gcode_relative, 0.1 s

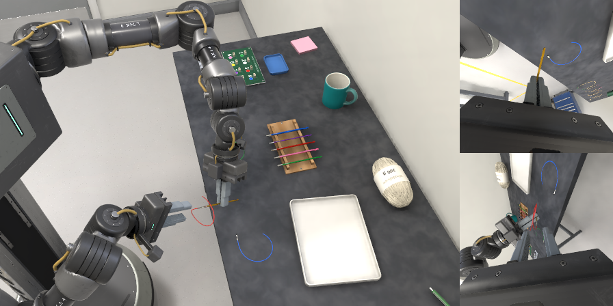R 497 131 178, 36 74 -57, -22 -53 -82, 28. L 545 240 102, 14 -49 -86, 93 -22 28, 3. Camera 857 -299 1081, -29 55 -78, 90 44 -3

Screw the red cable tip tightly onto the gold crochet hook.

T1 G91 G1 X-0.2 Y-0.5 Z0.2 A-4.4 B-8.1 C6.8 S27.8
T2 G91 G1 X0.0 Y0.0 Z0.0 A0.0 B0.0 C0.0 S0.3
